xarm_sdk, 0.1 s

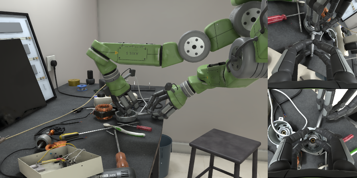R 419 -331 40, -36 -27 -89, -59 81 -1, 15, tips 18 -15 146, 18 16 146, -18 16 146, -18 -16 146. L 334 -342 31, 80 -15 -58, 27 -77 57, 0, tips 18 7 145, 18 -7 144, -18 -12 146, -18 11 146. Camera 363 577 350, 4 -97 -24, -100 -4 -1
right.set_servo_cartesian([419.3, -331.5, 39.6, -179.6, -26.7, -144.2])
right.set_gripper_position(102)
right.move_thumb(18.4, -15.5, 146.2)
right.move_index(18.4, 15.7, 146.4)
right.move_middle(-18.4, 15.6, 145.5)
right.move_ring(-18.4, -16.2, 146.2)
left.set_servo_cartesian([333.7, -342.1, 30.6, 135.4, -35.6, 49.2])
left.set_gripper_position(0)
left.move_thumb(18.4, 6.7, 144.8)
left.move_index(18.4, -6.7, 144.2)
left.move_middle(-18.4, -11.7, 146.0)
left.move_ring(-18.4, 10.6, 145.7)

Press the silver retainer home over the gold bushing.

right.set_servo_cartesian([418.0, -331.1, 28.3, -179.8, -26.9, -144.1])
right.set_gripper_position(103)
right.move_thumb(18.4, -15.7, 146.3)
right.move_index(18.4, 15.8, 146.3)
right.move_middle(-18.4, 15.8, 146.4)
right.move_ring(-18.4, -16.4, 146.1)
left.set_servo_cartesian([334.6, -343.7, 30.3, 135.5, -35.6, 49.1])
left.move_thumb(18.4, 7.3, 145.3)
left.move_index(18.4, -7.8, 144.9)
left.move_middle(-18.4, -7.9, 144.9)
left.move_ring(-18.4, 7.6, 144.7)
